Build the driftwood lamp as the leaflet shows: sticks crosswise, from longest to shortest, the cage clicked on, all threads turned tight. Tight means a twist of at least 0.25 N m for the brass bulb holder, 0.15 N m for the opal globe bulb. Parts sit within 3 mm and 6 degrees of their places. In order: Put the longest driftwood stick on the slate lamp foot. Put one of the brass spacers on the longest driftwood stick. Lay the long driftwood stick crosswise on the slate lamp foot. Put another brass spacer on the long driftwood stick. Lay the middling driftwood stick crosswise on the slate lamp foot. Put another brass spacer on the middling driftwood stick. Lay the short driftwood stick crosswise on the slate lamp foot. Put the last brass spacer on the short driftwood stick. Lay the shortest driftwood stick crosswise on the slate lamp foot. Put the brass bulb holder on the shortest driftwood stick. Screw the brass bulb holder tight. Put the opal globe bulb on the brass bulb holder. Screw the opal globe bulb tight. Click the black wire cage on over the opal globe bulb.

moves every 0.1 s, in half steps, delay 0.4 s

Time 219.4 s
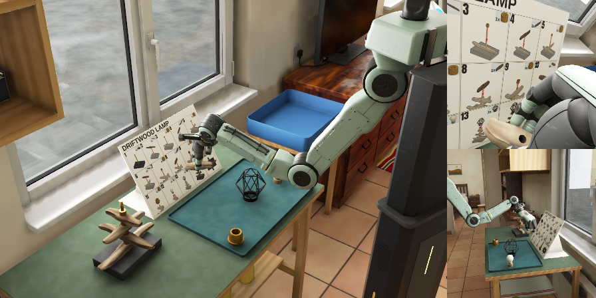C531 R473760646487599499490499599025t520533649i530577650m508577650r487552567e566730589

R439466424498468501500t502517495i499491497m500492497
R440466421498468501500
R443466420499466503500
R445466419499466503500
R445466419500468500500
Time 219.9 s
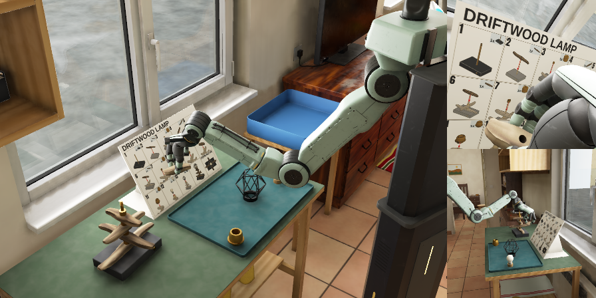C531 R454750626488599495459500591025t520533649i531578650m508577650r487552567e557725585

R443466420500468500500
R443466420498468501500
R443466420498468501500
R444466421498468501500
R446468425498470501500
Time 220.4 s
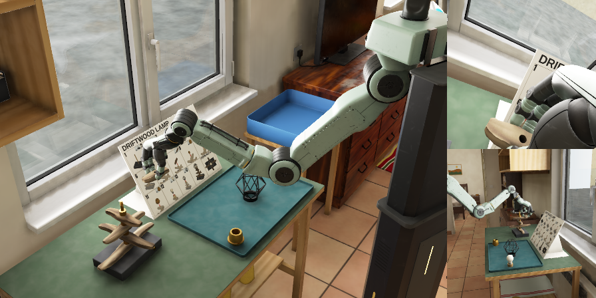C531 R439741603490599491433500574025t520533648i531578650m508577650r487552567e548719580

R452472431498472501500
R464478449499478503500
R479486471499488503500
R490494487
R498496497498498501500t501511498i499494499m500495498
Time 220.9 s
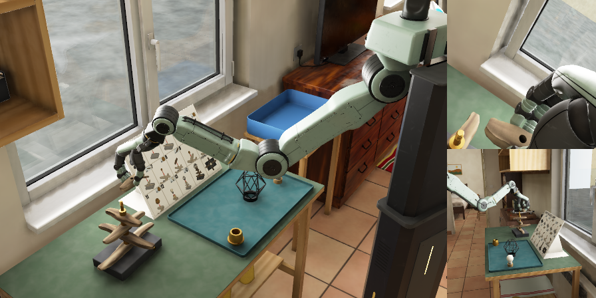C531 R423732581494599488414501551025t520533648i531578650m508577650r487552567e536709574

hold
Rt501511497
R500502500
R499502489
R499506478
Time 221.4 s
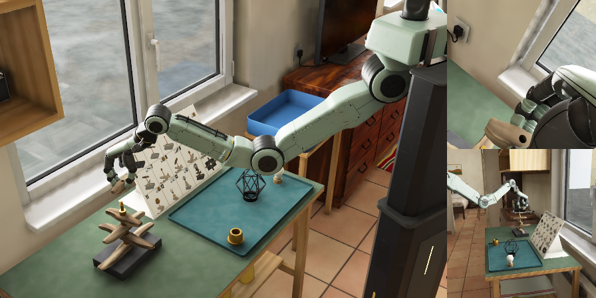C531 R419729574494599487410500543025t520533648i531578650m508577650r487552567e532704572

R497508467
R497512463
R497514467
R497516479
R499514489
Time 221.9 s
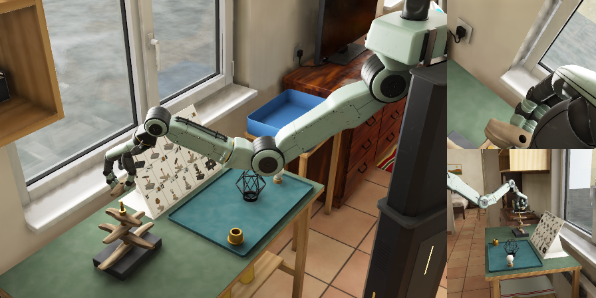C531 R419731571494599487410500543026t520533648i531578650m508577650r487552567e532704571

R500512496
R502512499
R502510499
R500510500
R500510500
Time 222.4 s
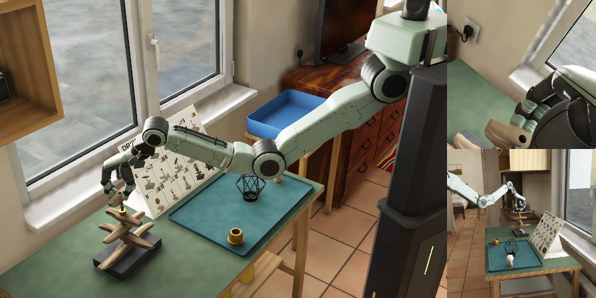C531 R418735565494599487410500543026t520533648i531578650m508577650r487552567e533704567

hold
hold
hold
R500508500
R500516500
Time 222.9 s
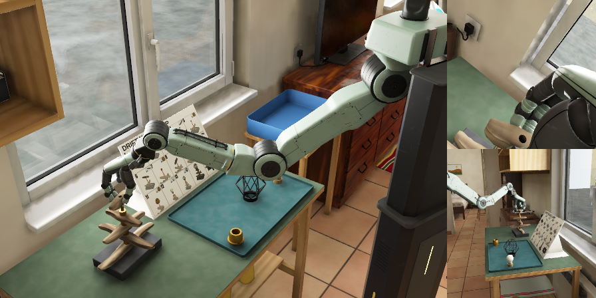C531 R418737564494599487410500543026t520533648i531578650m508577650r487552567e533705567

R501522502500502500500
R501524502
R502524499
R502520499
R500512500
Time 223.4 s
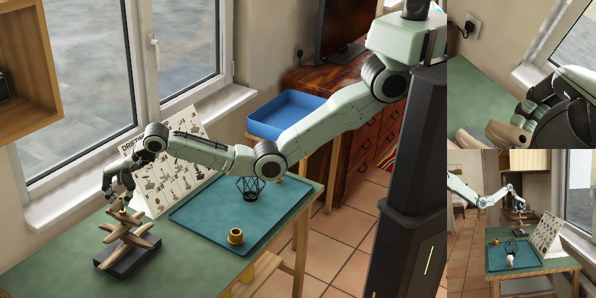C531 R418740564494599487410500543026t520533648i531578650m508577650r487552567e534706567

hold
hold
hold
Rt502509498i500495498m499496498
Rt501503500i500498500m500499500
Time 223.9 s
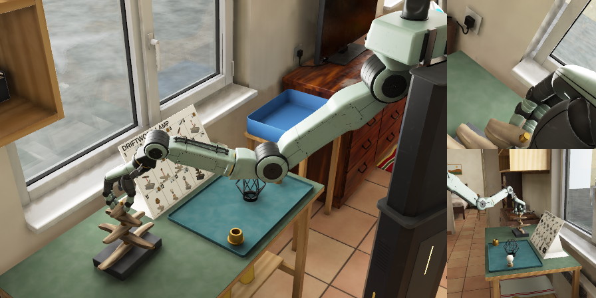C531 R418745565494599487410500544026t520533648i531578650m508577650r487552567e535707567

Rt500499500i500501500m500501500
hold
Rt500499500i500501500m500501500
Ri500501500m500501500
Rt500497500i500503500m500503500
Rt500494500i500508500m500508500r500498504
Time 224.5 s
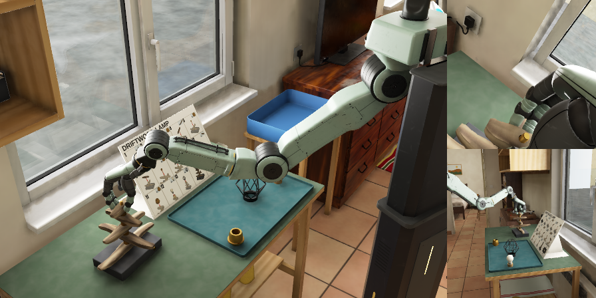C531 R418745565494599487410500544027t520532649i531578650m508578650r487552567e535707567

Rt500492500i500509500m500509500r500497507
Rm500507500r500497509
Rt500497500r500499507
Rr500500505
Rr500500503
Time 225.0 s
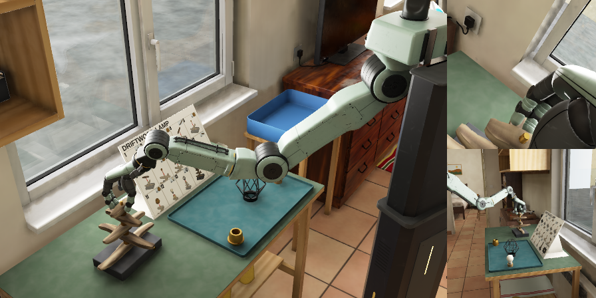C531 R418745565494599487410500544035t520528649i531583650m508582650r487551568e535707567

Rr500500502
hold
Rr500500501
hold
R501498502
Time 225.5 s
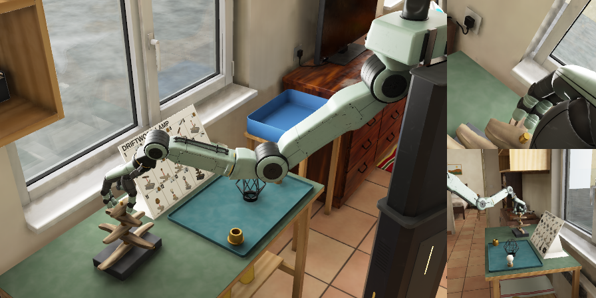C531 R418745565494599487410500544047t520523649i531589650m508589650r487549578e535707567

R502488503
R508476509t500499500i500501500m500502500
R528462517502496499500t500495500i500505500m500505500
R549460523502488499500t500493500i500507500m500507500
R572478526502482499500
R589502528503478498500
R594522525505474497500
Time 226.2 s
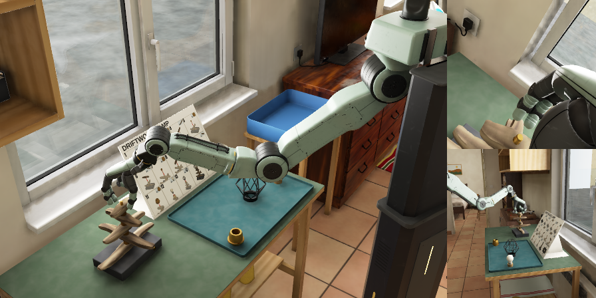C531 R419742566494599487410500544048t520523649i531589650m508589650r487548580e535707568

R593532523504474495500
R592540521503474496500
R589544523503474496500
R589546523503474498500
R589544523503474498500
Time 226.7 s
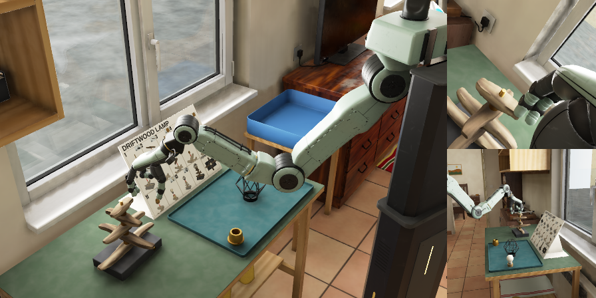C531 R441740573496599490403499525061t520516649i531596650m508596650r487548580e549721573

R591546522503474498500
R588546522503474498500
R588548522505474497500
R588546522503476498500
R588546522503476498500
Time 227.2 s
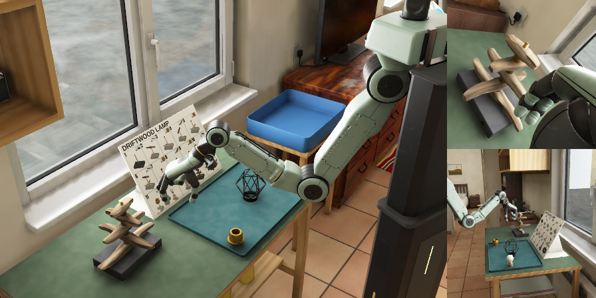C531 R466751580499600494400499501062t520516649i531596650m508596650r487548580e570733577

R588546522503474498500
R583544522503476498500
R574540521503480501500
R553530513502484499500
R533518506502490499500
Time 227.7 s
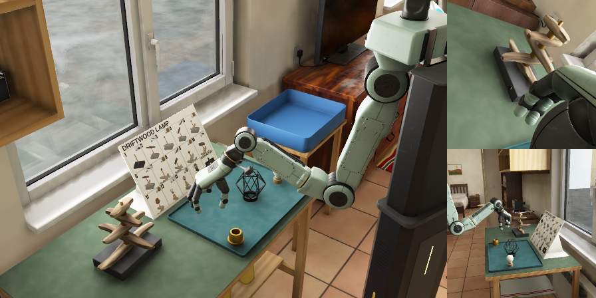C531 R490764586500600498403499477062t520516649i531596650m508596650r487548580e593740577

R515508503
hold
hold
R502508492
R508518482
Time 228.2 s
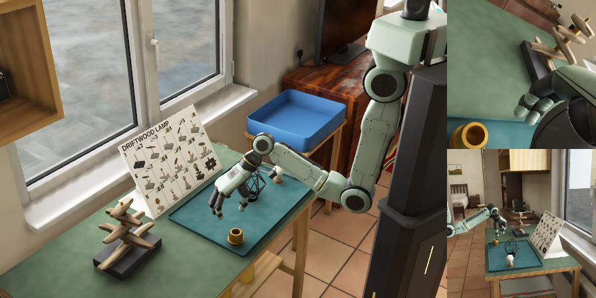C531 R506772590499600500407499463062t520516649i531596650m508596650r487548580e607742574

R515532466
R518544455
R514546464
R509542479t500504500i500498500m500498500
R505536488t500507500i500495500m500495500
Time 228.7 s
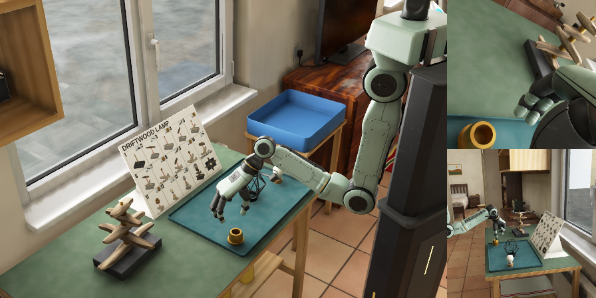C531 R507775587500600500407500463062t520516649i531596650m508596650r487548580e609742573

R503528496i500494500m500495500
R500516500t500505500i500494500m500495500
Rt500503500i500494500m500495500
Rt500503500i500493500m500495500
Rt500503500i500493500m500495500
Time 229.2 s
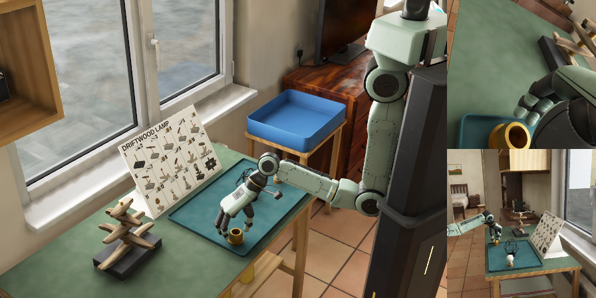C531 R510786580500600500407500463054t520520649i531593650m508593650r487548580e617742570

Rt500504500i500498500m500495500
Rt500499500m500495500
Rt500503499i499495499m500499499
Rt500507499i499493499m500497499r500500498
R500498500t500510499r500500496
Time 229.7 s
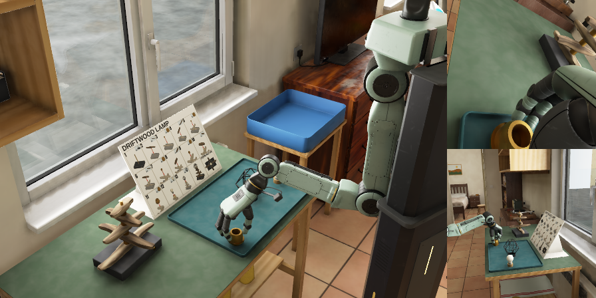C531 R510787580500600500407500463043t520524649i531585651m508586650r487548580e617742570

R500486500t501511499i499494499m500497499
R496468500t501511498i499493498m500496498r500500496
R478446498500498500500t501511498r500500497
R459430496t501512498r500500497
R435430495500496500500r500501497
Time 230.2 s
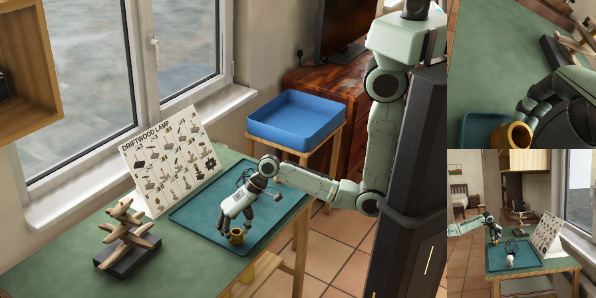C531 R510787580500600500407500463042t519524649i531584651m508585650r487549578e617742570

R419436495499496498500r500501497
R412440494499496498500
R412438494500494500500r500501497
R414438493
R414438493500496500500
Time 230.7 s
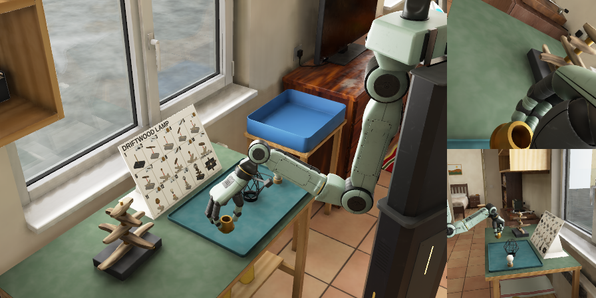C531 R501773579499600500408499461041t519524649i531584650m508584649r487549573e606742573

R414440493501496502500t502512498r500501498
R414440493499496503500
R414438493498494501500
R415438495
R415440495501496502500
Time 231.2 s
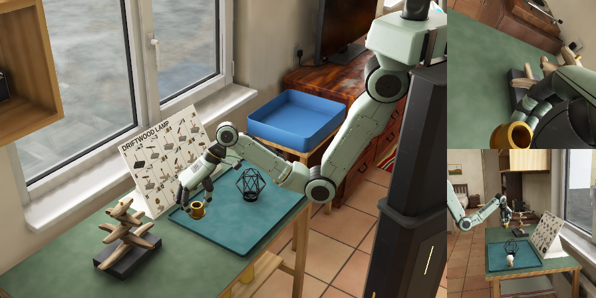C531 R475755577501600500410501457041t519524649i531584650m508584649r487550569e578736579

R414442493501496502500
R411444493499496503500
R409448494499496503500
R411458493499496503500
R414466493500496504500
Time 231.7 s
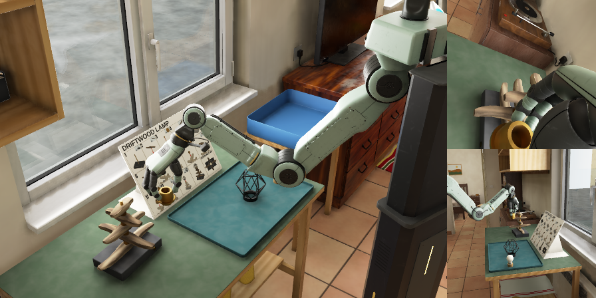C531 R453740576501600500412501453041t519524649i531584650m508584649r487551567e552722582

R424474495500496504500
R434482496
R441488497501498502500
R448492497
R460496498500498504500
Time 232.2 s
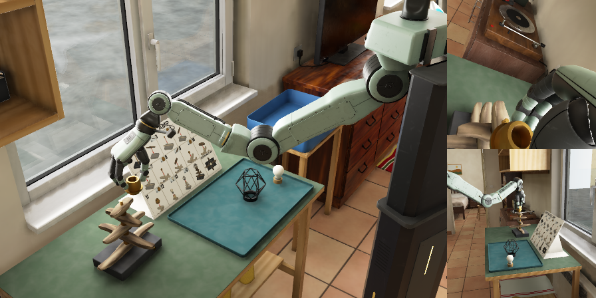C531 R426727573501600500414501449041t520524649i531584650m508584649r487551567e531701583

R477500499
R491500500
hold
hold
R508502493
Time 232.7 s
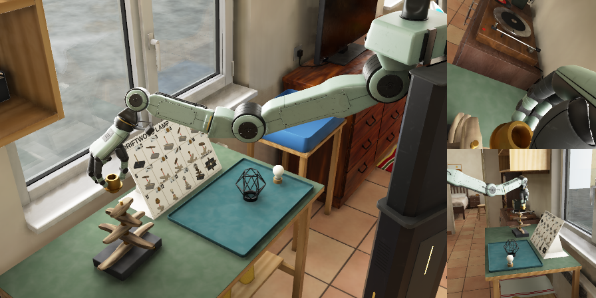C531 R412725572501600500415500447041t520524649i531584650m508584649r487551567e519681583

R517506486
R527510478
R529510474
R526512476
R517512486
